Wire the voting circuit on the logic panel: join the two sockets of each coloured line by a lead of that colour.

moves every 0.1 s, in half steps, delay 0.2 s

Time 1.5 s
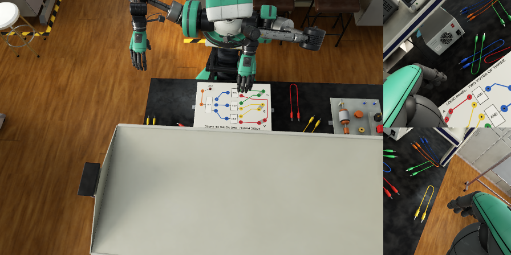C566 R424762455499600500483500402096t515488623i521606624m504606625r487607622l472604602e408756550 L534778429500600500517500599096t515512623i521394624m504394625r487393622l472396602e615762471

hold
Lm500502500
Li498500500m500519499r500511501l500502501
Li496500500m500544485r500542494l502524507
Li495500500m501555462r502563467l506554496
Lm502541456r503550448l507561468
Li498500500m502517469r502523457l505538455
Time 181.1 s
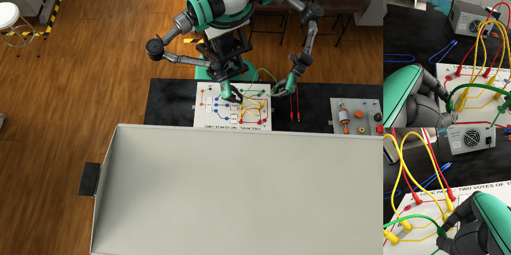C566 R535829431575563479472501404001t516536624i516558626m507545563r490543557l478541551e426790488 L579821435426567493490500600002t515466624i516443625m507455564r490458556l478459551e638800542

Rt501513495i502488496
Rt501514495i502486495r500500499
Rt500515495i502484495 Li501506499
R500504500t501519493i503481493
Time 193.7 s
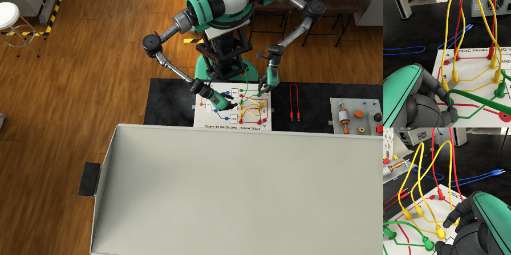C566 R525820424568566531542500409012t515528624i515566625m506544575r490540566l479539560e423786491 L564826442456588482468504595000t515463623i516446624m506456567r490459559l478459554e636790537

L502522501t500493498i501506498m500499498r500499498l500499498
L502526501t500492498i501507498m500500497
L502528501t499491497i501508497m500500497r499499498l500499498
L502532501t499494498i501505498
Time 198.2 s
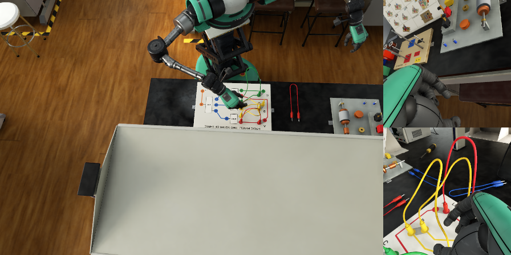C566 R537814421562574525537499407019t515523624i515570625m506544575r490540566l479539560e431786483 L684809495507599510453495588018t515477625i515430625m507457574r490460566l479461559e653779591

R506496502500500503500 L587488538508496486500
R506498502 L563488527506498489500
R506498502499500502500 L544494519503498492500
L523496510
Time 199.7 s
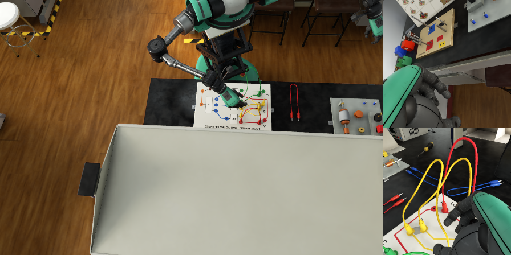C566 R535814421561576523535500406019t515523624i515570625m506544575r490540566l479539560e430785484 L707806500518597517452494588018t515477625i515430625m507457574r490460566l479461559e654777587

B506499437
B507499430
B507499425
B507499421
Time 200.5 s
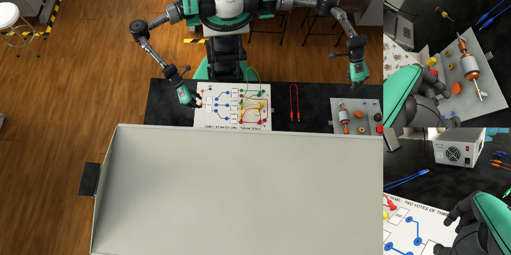C566 R477814422565576498497500400019t515523624i515570625m506544575r490540566l479539560e402785520 L666806432523597509488494599018t515477625i515430625m507457574r490460566l479461559e648777533

B506499430
B506499437
B505499445
B504500455
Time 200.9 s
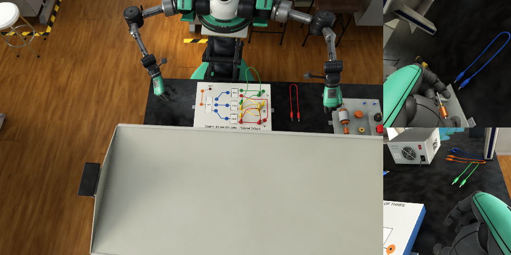C566 R444814433563576484475500403019t515523624i515570625m506544575r490540566l479539560e393785545 L630806401525597504510494599018t515477625i515430625m507457574r490460566l479461559e636777503

B503500466
B502500478
B501500489
hold
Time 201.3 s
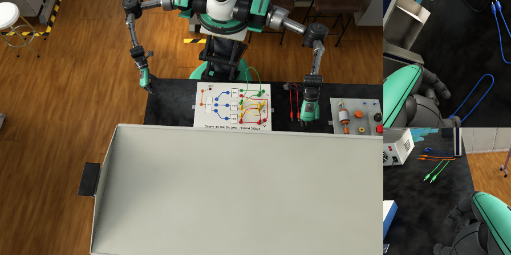C566 R426814443561576475462500407019t515523624i515570625m506544575r490540566l479539560e390785561 L606806386525597500523494597018t515477625i515430625m507457574r490460566l479461559e625777486

hold
R504504495 L514510496498498493500t500496500i499502500
R506512492500500503500 L530522488496496482500t500495500i499505500
R510522487502502504500 L549540477494492469500t500498500i500501500
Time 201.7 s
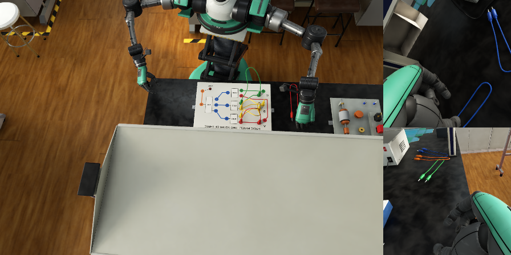C566 R424814445560576474461500408019t515523624i515570625m506544575r490540566l479539560e390785563 L602806384525597500525494597018t515477625i515430625m507457574r490460566l479461559e624777484

R514526483502502507500 L564552471491490460500t501494499i501506499m500500499r500500499
R519534476504502508500 L574562467489488456500t500498500i500502500m499500500r500500501
R519540472504502508500 L580564466489488453500t500496499i500505499r500500499
R522542472504504508500 L581566465488488450500t501493498i501508498m500500498r500500498l500499498
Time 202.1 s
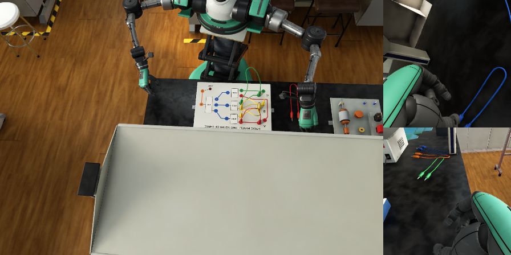C566 R425818443558578475460500408019t515523624i515570625m506544575r490540566l479539560e390786560 L612813380543590498519493598012t515472624i515433625m507457574r490460566l479461559e623779483

R522540472503504510500 L581564465488488450500t500501500i500499500m500499501r500500501l500500501
R520536475503502510500 L576562465489488453500i500497501r500500501l500500501
R515530478502502507500 L566558471489490459500i499496501
R512522484503502505500 L543554481493494474500e471518475
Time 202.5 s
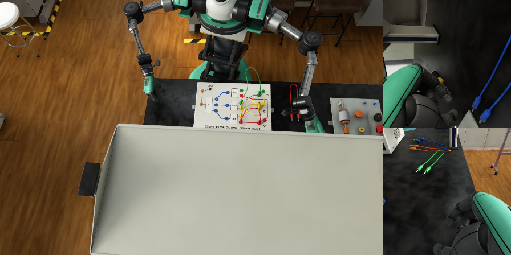C566 R429827437552582476458500409019t515523624i515570625m506544575r490540566l479539560e392789552 L630826373571570497508496600003t516466623i516440624m506457573r490460565l478461558e620783479

R507516491502502504500 L521548493496498486500
R505508497 L506528499
hold
R500498500
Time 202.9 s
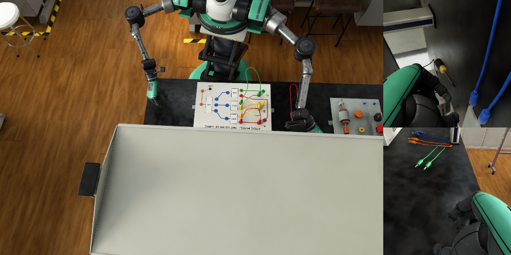C566 R432832433548584477457500410019t515523624i515570625m506544575r490540566l479539560e393790547 L641837369584554498502500600010t515471624i515436625m506456574r490460566l478461560e614787474

hold
hold
hold
L498498499
R499498502
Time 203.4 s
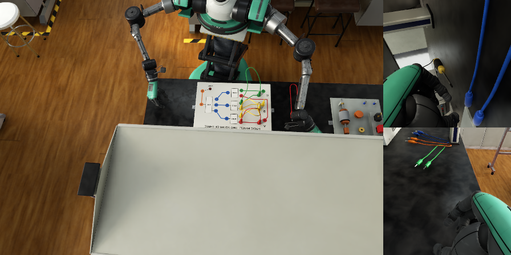C566 R432832433548584477457500410019t515523624i515570625m506544575r490540566l479539560e394790547 L641838369584554498503500600010t515471624i515436625m506456574r490460566l478461560e614788474

hold
hold
hold
L498506499500498500500
L498514499499496502500
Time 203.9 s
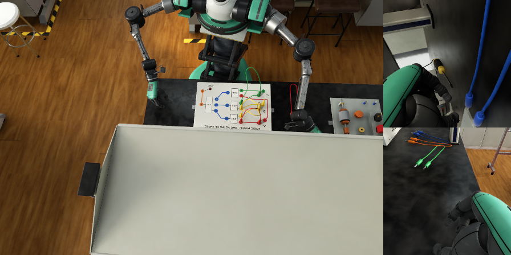C566 R432832433548584477457500410019t515523624i515570625m506544575r490540566l479539560e394790547 L640838369584554498503500600010t515471624i515436625m506456574r490460566l478461560e613788474

L496520499499496502500
L497522500500496500500
L498522499
L500522500
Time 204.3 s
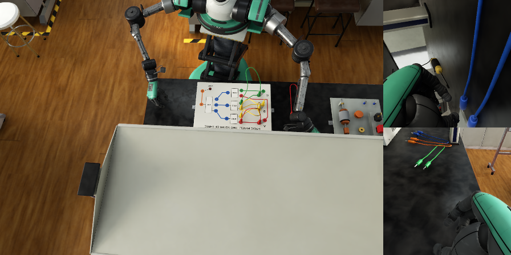C566 R432832433548584477457500410019t515523624i515570625m506544575r490540566l479539560e394790547 L640841368584554499500501600010t515471624i515436625m506456574r490460566l478461560e612789473

L502520501
L500516500
L500510500
hold
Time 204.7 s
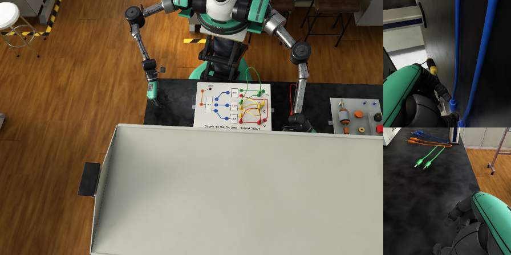C566 R432832433548584477457500410019t515523624i515570625m506544575r490540566l479539560e394790547 L640846368584554500499500600010t515471624i515436625m506456574r490460566l478461560e610791472

hold
hold
Lt501495500i501504500
hold
Li501505500
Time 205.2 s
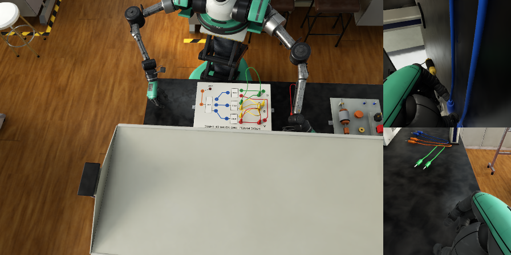C566 R432832433548584477457500410019t515523624i515570625m506544575r490540566l479539560e394790547 L640846368584554500500500600010t514471624i515435625m506456574r490460566l478461560e609792472

Lt501496500i501506500
Lt501496500i501506500
L502502501i501508499
Lt500498500i501509499
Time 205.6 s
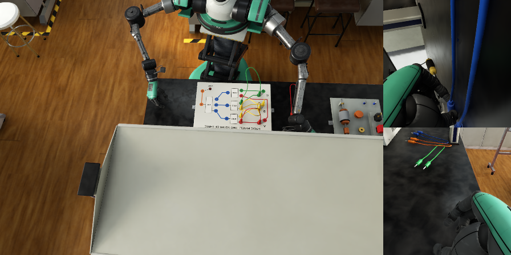C566 R432832433548584477457500410019t515523624i515570625m506544575r490540566l479539560e394790547 L640846368584554500500501600004t515466624i515437626m506456574r490460566l478461560e609792472

Lt500497499i501507498m500500499
Lt501492497i502511496m500500497r500500498l501499498
Lt502486495i503515494r500500497
Lm500500497r500500497l501499497
